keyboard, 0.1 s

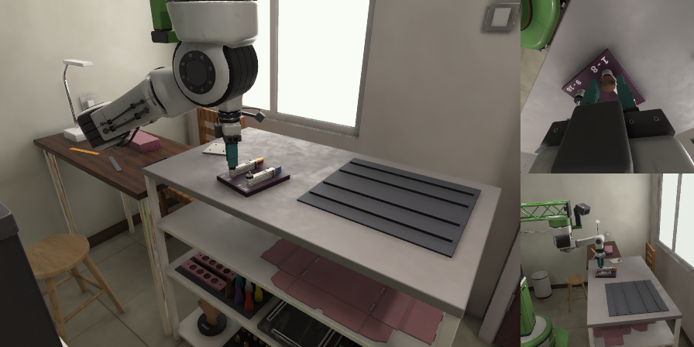R -91 402 926, 0 100 0, -22 0 98, 34. Base. Camera 1321, -1 44 90, 100 1 0

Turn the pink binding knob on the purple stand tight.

> q1 x10
